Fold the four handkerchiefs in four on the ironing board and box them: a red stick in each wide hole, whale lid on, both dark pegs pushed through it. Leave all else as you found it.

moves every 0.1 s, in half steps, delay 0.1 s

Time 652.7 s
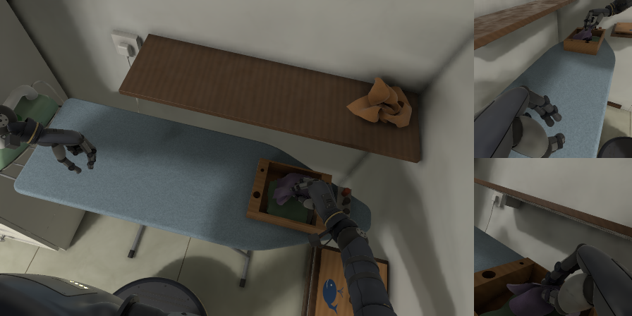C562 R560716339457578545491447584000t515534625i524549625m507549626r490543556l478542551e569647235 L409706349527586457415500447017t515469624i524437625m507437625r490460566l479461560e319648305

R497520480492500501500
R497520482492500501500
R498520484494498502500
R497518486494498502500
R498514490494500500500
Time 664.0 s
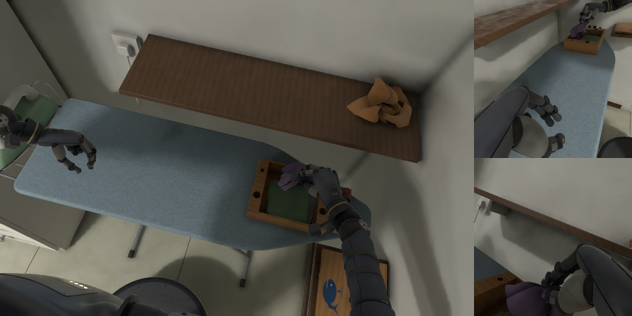C562 R563708347462573558493436577000t515534625i524549625m507549626r490543556l478542551e568651235 L409706349527586457415500447017t515469624i524437625m507437625r490460566l479461560e319648305

R491516482507504497500
R490516480508504499500
R489514481508502499500
R489512483506502498500
R493510488504502499500
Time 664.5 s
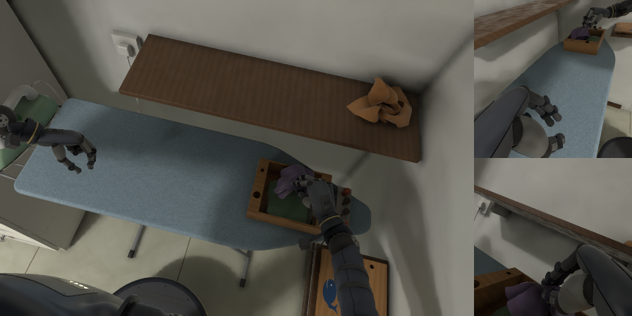C562 R560712342466569564494431572000t515534625i524549625m507549626r490543556l478542551e565655230 L409706349527586457415500447017t515469624i524437625m507437625r490460566l479461560e319648305

R494508489504502499500
R495506493
hold
hold
hold
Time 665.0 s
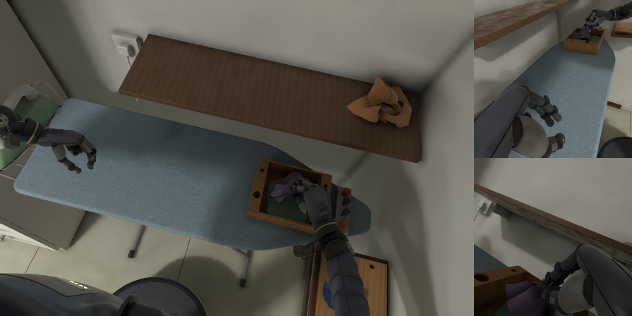C562 R559714340467568566495429570000t515534625i524549625m507549626r490543556l478542551e564657228 L409706349527586457415500447017t515469624i524437625m507437625r490460566l479461560e319648305

hold
R497498503501502504500
R495496508503504509500
R492496512503504514500
R490496514504504516500
R487496518504504516500
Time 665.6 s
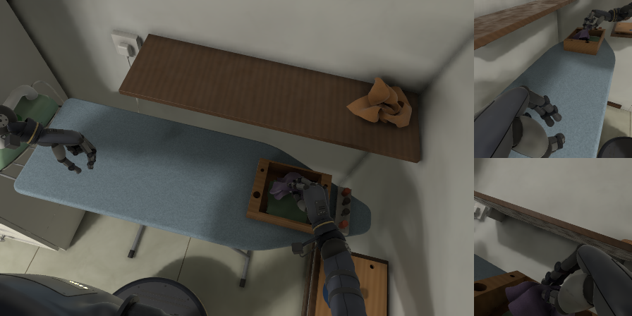C562 R557713343463563568503427569000t515534625i524549625m507549626r490543556l478542551e562660229 L409706349527586457415500447017t515469624i524437625m507437625r490460566l479461560e319648305

R485496518504504516500
R483496517502504516500
R484496514502504516500
R486498514502504512500
R491500510503504507500
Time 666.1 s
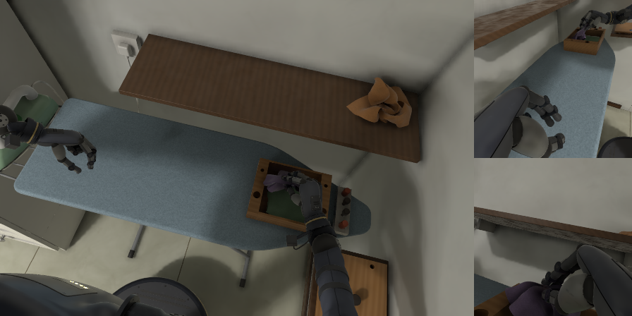C562 R553712347457556571516427567000t515534625i524549625m507549626r490543556l478542551e560664231 L409706349527586457415500447017t515469624i524437625m507437625r490460566l479461560e319648305

R495500504501502504500
hold
hold
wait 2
R503490501496498500500
R506480500490494497500
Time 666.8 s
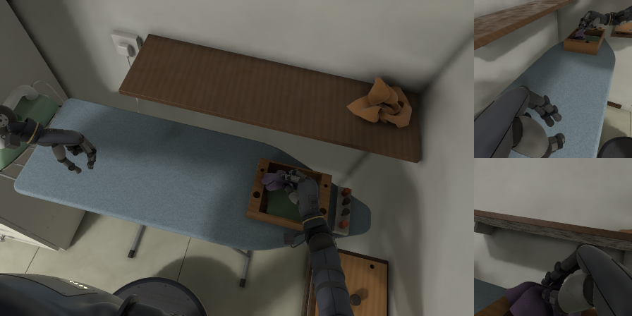C562 R552712348457555572518427566000t515534625i524549625m507549626r490543556l478542551e560664232 L409706349527586457415500447017t515469624i524437625m507437625r490460566l479461560e319648305

R510472498488492496500
R510468498485490493500
R512464498482488492500
R512462498480486492500
R511464496478488493500
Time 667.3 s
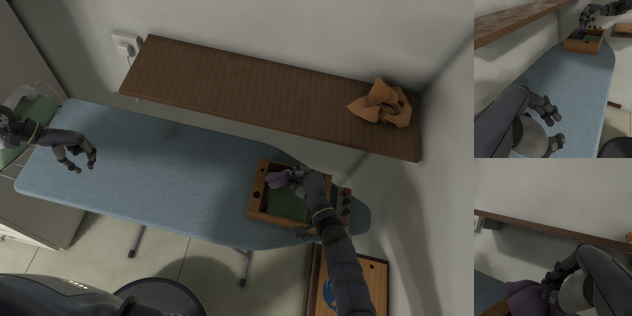C562 R555704347454567559507437577000t515534625i524549625m507549626r490543556l478542551e569648233 L409706349527586457415500447017t515469624i524437625m507437625r490460566l479461560e319648305

R513466495479490495500
R512468491478492498500
R510468488476492498500
R507468485477492500500
R504470483475494501500
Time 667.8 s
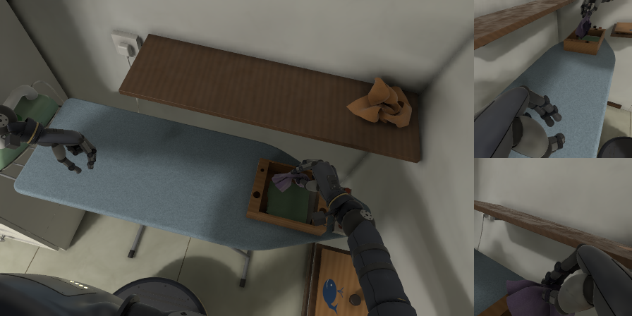C562 R558695344452579539498454589000t515534625i524549625m507549626r490543556l478542551e574633235 L409706349527586457415500447017t515469624i524437625m507437625r490460566l479461560e319648305

R504474482475494501500
R503480480475494501500
R503488480475496501500
R501494480475498503500
R500498477476498505500
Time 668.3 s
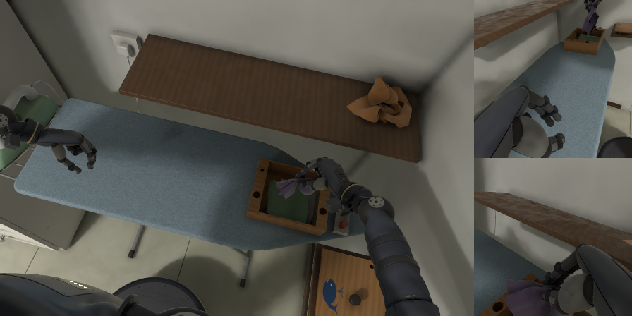C562 R559690338450585518494476597000t515534625i524549625m507549626r490543556l478542551e575626235 L409706349527586457415500447017t515469624i524437625m507437625r490460566l479461560e319648305

R500502477476500505500
R496504478478500504500
R495504481481500505500
R496504484486500503500
R498504488490500502500
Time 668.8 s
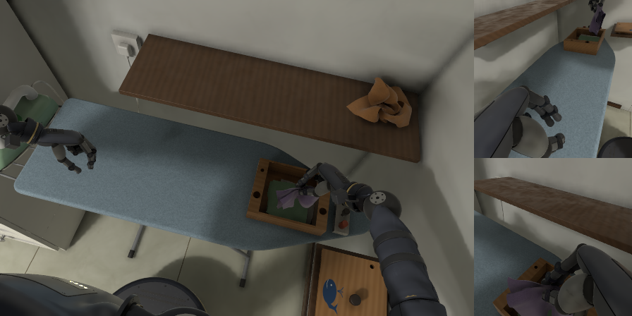C562 R558691332447585501494496600000t515534625i524549625m507549626r490543556l478542551e575625234 L409706349527586457415500447017t515469624i524437625m507437625r490460566l479461560e319648305

hold
hold
hold
hold
hold
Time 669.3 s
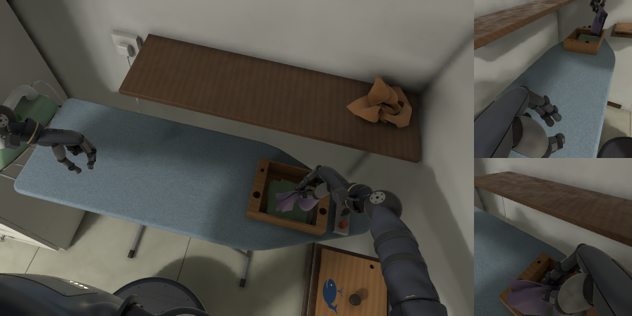C562 R558691330446584498494499600000t515534625i524549625m507549626r490543556l478542551e575625234 L409706349527586457415500447017t515469624i524437625m507437625r490460566l479461560e319648305

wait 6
R500504500500504500500
R500508500500510500500
R500512500500514500500
R503516503500516500500
R504520505498516501500
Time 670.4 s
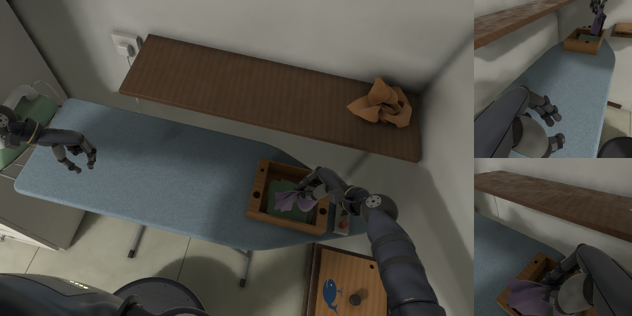C562 R558694331446584503504499600000t515534625i524549625m507549626r490543556l478542551e575624233 L409706349527586457415500447017t515469624i524437625m507437625r490460566l479461560e319648305

R503522509496514501500
R503522514494510502500
R504522516493506503500
R504520518491504503500
R505518519491504503500
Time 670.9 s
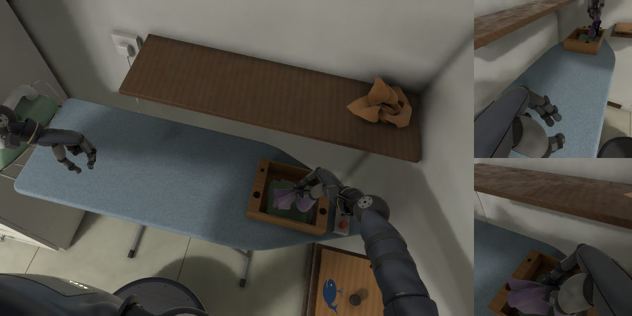C562 R559700335444583503512505599000t515534625i524549625m507549626r490543556l478542551e575628237 L409706349527586457415500447017t515469624i524437625m507437625r490460566l479461560e319648305

R503518520493502503500
R503518518493500503500
R505518519493500503500
R505518519493500503500
R504518518494500502500
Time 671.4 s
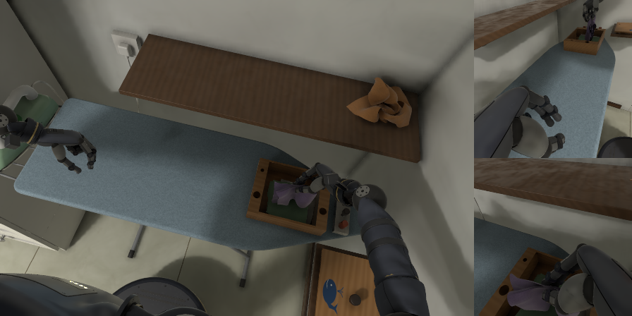C562 R560705340442581497513513598000t515534625i524549625m507549626r490543556l478542551e574633245 L409706349527586457415500447017t515469624i524437625m507437625r490460566l479461560e319648305

R504518518494500502500
R504520518
R504520518496498501500
R504520518494498502500
R503518518
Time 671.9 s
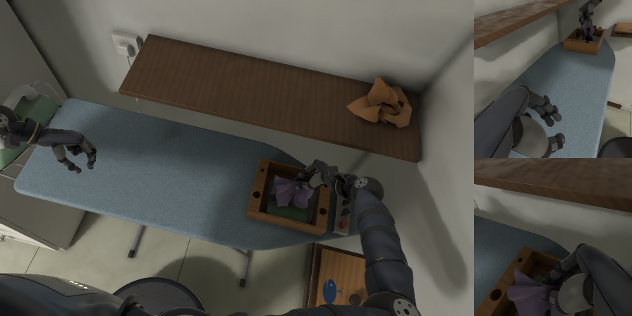C562 R561710345440580493511517598000t515534625i524549625m507549626r490543556l478542551e571638253 L409706349527586457415500447017t515469624i524437625m507437625r490460566l479461560e319648305

R502520516496498500500
R504520516496498501500
R504520516498498501500
R503522514
R503522514498498501500
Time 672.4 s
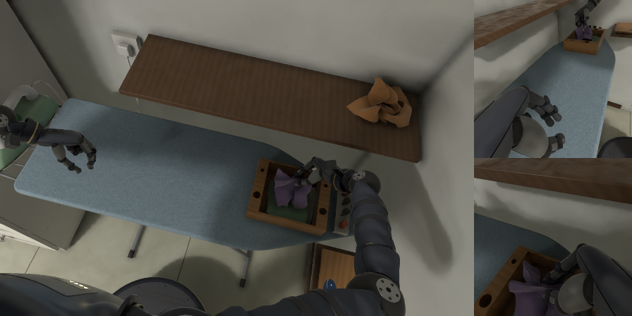C562 R562716349440579490510520598000t515534625i524549625m507549626r490543556l478542551e568643261 L409706349527586457415500447017t515469624i524437625m507437625r490460566l479461560e319648305

R502522512
R502520510500498500500
R501518508
R502512506500498500500
R501508504
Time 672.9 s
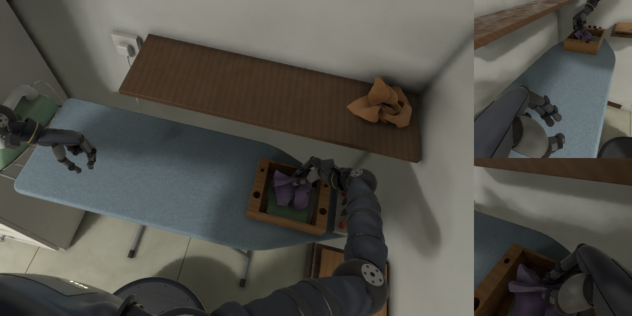C562 R562721351439579488507521598000t515534625i524549625m507549626r490543556l478542551e565647267 L409706349527586457415500447017t515469624i524437625m507437625r490460566l479461560e319648305

R501504502
hold
hold
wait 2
R499484492502500499500
R499468485503500497500
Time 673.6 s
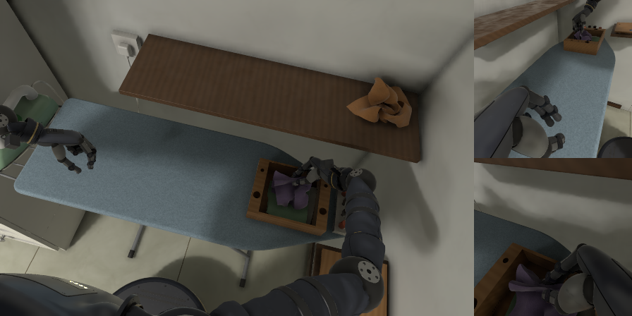C562 R562721352439579488507520598000t515534625i524549625m507549626r490543556l478542551e565646266 L409706349527586457415500447017t515469624i524437625m507437625r490460566l479461560e319648305

R498452477507500495500
R493442470509500497500
R489438466517498494500
R486436467525494493500
R484436468529492491500
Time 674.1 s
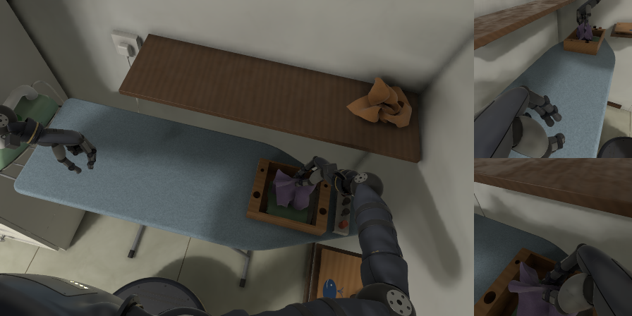C562 R561707345444583496507509599000t515534625i524549625m507549626r490543556l478542551e573636248 L409706349527586457415500447017t515469624i524437625m507437625r490460566l479461560e319648305

R479440467529492491500
R471444473529492491500
R461446481530490493500
R449452489528490494500
R440462499528490494500
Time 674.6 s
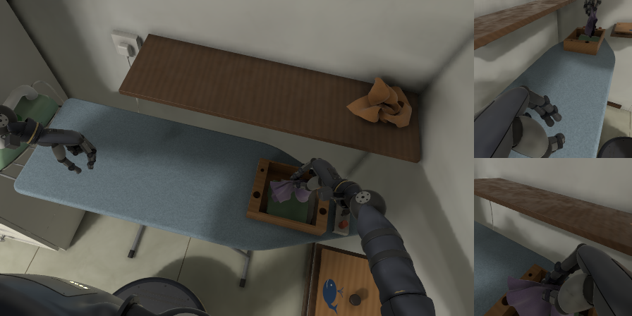C562 R553691338451586516498481598000t515534625i524549625m507549626r490543556l478542551e575626233 L409706349527586457415500447017t515469624i524437625m507437625r490460566l479461560e319648305

R430478507524492495500
R427494510518496496500
R425498517514498497500
R425500522510500498500
R424502524510500498500
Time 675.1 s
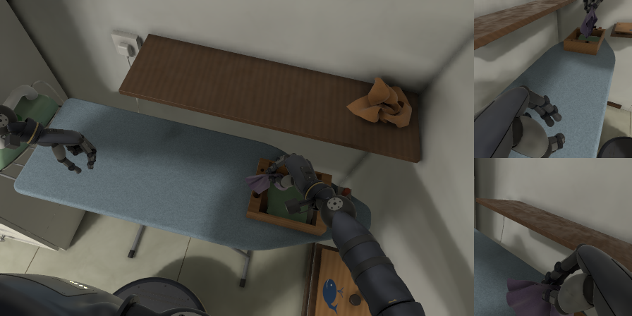C562 R534687342454584529492464593000t515534625i524549625m507549626r490543556l478542551e575628235 L409706349527586457415500447017t515469624i524437625m507437625r490460566l479461560e319648305

R426500525510500498500
R434498523508500499500
R442496522508500499500
R446500520508500499500
R439504521506500498500
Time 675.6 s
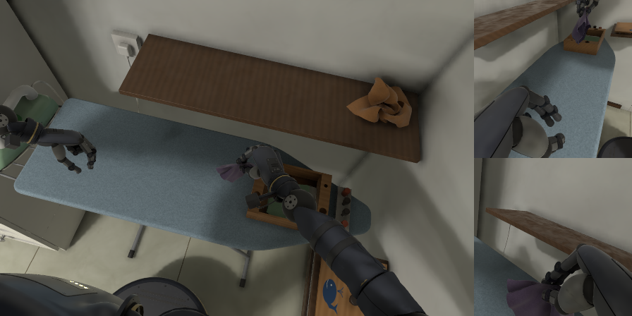C562 R516687348455582536492456590000t515534625i524549625m507549626r490543556l478542551e575625248 L409706349527586457415500447017t515469624i524437625m507437625r490460566l479461560e319648305

R430504524506500498500
R429504527506500498500
R426510525504500499500
R427512527504500499500
R429514527504500499500
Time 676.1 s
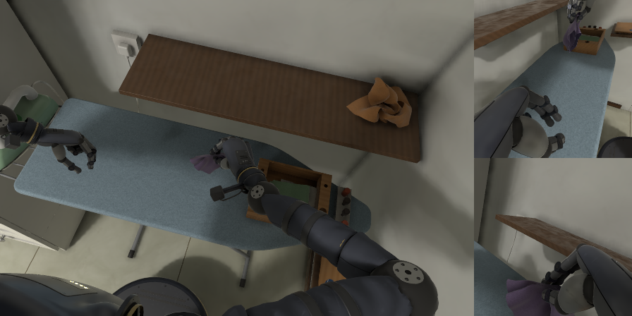C562 R497689355456580540491452587000t515534625i524549625m507549626r490543556l478542551e570626268 L409706349527586457415500447017t515469624i524437625m507437625r490460566l479461560e319648305

R431518528506500498500e468518569
R430520530506500500500e461520572
R433524531504500500500
R437528530504500499500
R450530525506500498500
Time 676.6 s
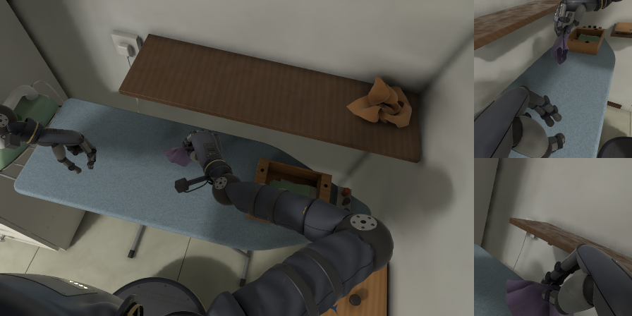C562 R478695364457579543491449585000t515534625i524549625m507549626r490543556l478542551e559632286 L409706349527586457415500447017t515469624i524437625m507437625r490460566l479461560e319648305

R463530520506500500500
R475526514504500500500e474526522
R484518508
R493508505502500499500
hold
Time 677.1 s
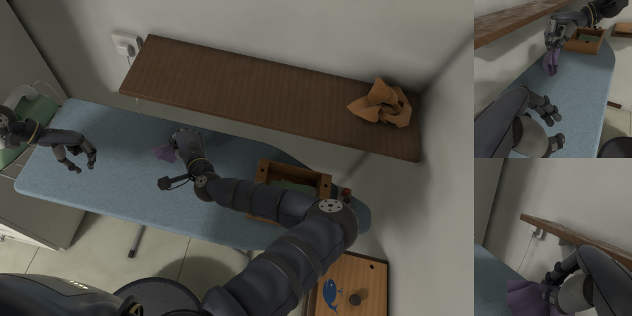C562 R470701368457578546490446583000t515534625i524549625m507549626r490543556l478542551e553639291 L409706349527586457415500447017t515469624i524437625m507437625r490460566l479461560e319648305

R500500500
hold
hold
hold
R500508496502500499500
R499518492504500499500
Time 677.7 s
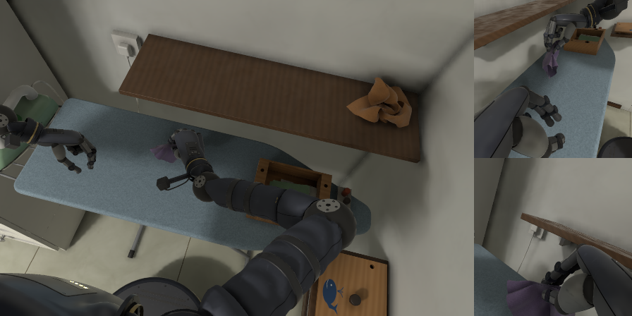C562 R470702368457578547490445583000t515534625i524549625m507549626r490543556l478542551e553639291 L409706349527586457415500447017t515469624i524437625m507437625r490460566l479461560e319648305

R499526485506502498500
R497530482506500498500
R496532478510500498500e494530489
R497534474512500498500
R495534470512500498500
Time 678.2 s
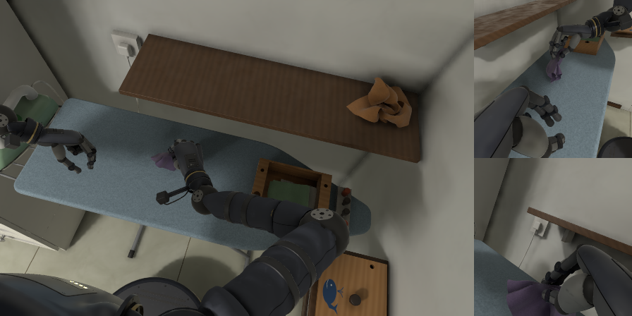C562 R469710363459575552489439579000t515534625i524549625m507549626r490543556l478542551e552647288 L409706349527586457415500447017t515469624i524437625m507437625r490460566l479461560e319648305

R497532469514500497500 L500500500
R498532467514500497500
R498532467512500498500
R500530466512500498500e493524488
R502530465512500498500
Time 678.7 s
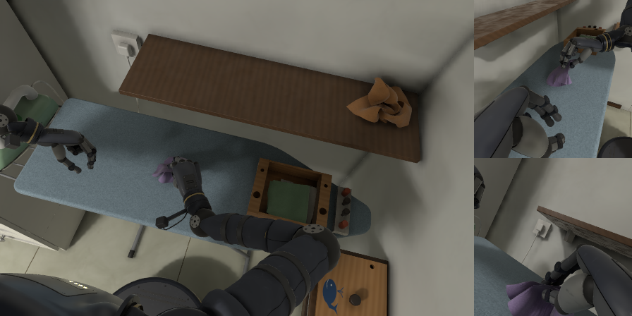C562 R469719355461569561488430571000t515534625i524549625m507549626r490543556l478542551e550656283 L409706349527586457415500447017t515469624i524437625m507437625r490460566l479461560e319648305

R502528465510500498500
R504526464510500498500
R505524462512500498500
R507522461512500498500
R509518460509500497500
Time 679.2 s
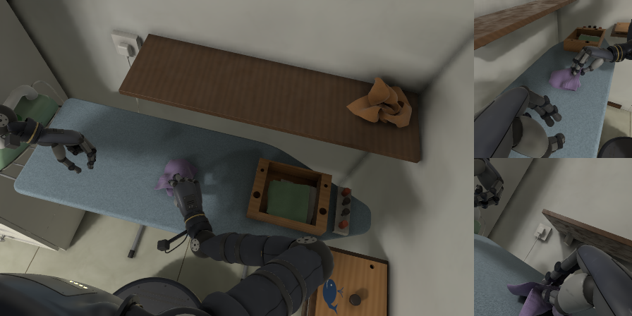C562 R470725345462563568486423563000t515534625i524549625m507549626r490543556l478542551e549663278 L409706349527586457415500447017t515469624i524437625m507437625r490460566l479461560e319648305

R508516459509500497500e501510487
R508514459508500499500
R511512460508500499500
R511510460509500497500
R510510458509500497500
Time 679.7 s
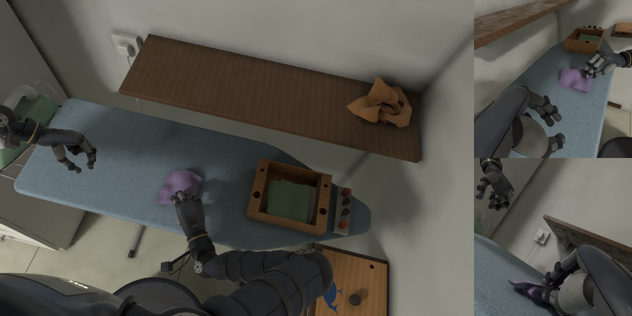C562 R473729334464558573484419556000t515534625i524549625m507549626r490543556l478542551e550666273 L409706349527586457415500447017t515469624i524437625m507437625r490460566l479461560e319648305

R509510456508500499500
R507508457508500499500
R505504462506500500500
R503504469506498498500
R502502476
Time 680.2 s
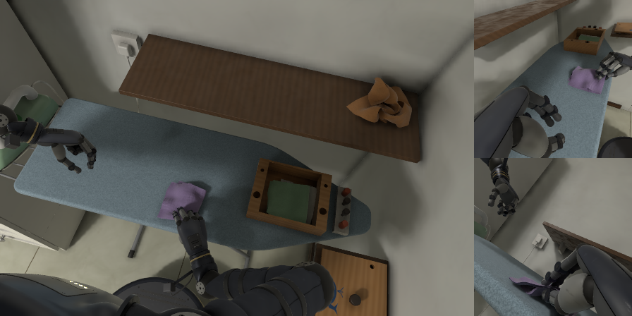C562 R474730323464553577483415550000t515534625i524549625m507549626r490543556l478542551e550668268 L409706349527586457415500447017t515469624i524437625m507437625r490460566l479461560e319648305

R503502484502500499500
R501500491
hold
hold
hold
R502502493503500501500
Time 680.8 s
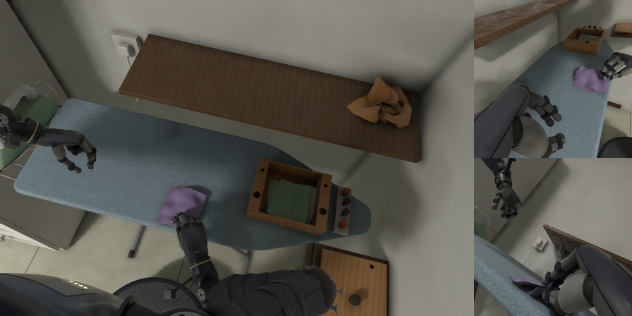C562 R475731321465552577482415550000t515534625i524549625m507549626r490543556l478542551e550669267 L409706349527586457415500447017t515469624i524437625m507437625r490460566l479461560e319648305

R503502486504500500500e496504501
R503504480504500499500
R504504475504500499500
R505506473506500500500
R505508473
